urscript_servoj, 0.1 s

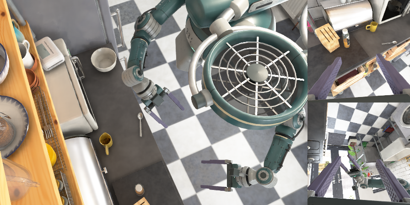R joints 56 -1 -65 69 -89 80 134, 255 141 1333, -43 57 -70, -90 -34 27, 80. L joints -36 28 41 87 98 -68 99, 218 369 1217, 66 -44 -61, -47 -88 13, 80. Torso joints 983. Camera 469 435 2260, -17 -37 -91, -92 40 1
servoj([0.9764, -0.0260, -1.1275, 1.1993, -1.5562, 1.3998, 2.3379]) # right
rq_move(0) # right
servoj([-0.6357, 0.4800, 0.7168, 1.5272, 1.7107, -1.1808, 1.7326]) # left
rq_move(0) # left
set_torso([0.983])

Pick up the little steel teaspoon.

servoj([1.0849, -0.0786, -1.2225, 1.1368, -1.7447, 1.5494, 2.4877]) # right
servoj([-0.6365, 0.4805, 0.7175, 1.5282, 1.7108, -1.1812, 1.7336]) # left
